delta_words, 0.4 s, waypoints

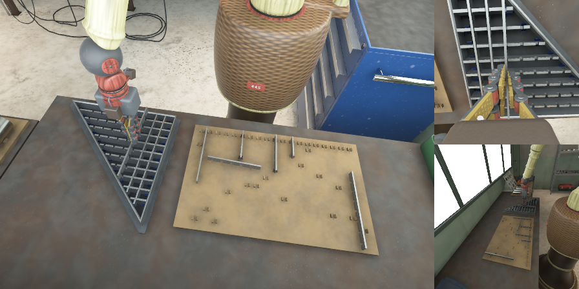R -222 632 455, 0 100 0, -99 0 16, 3. Camera 714, 3 83 56, 100 -4 0

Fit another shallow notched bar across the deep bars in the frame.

R left 1 down 7 close 3
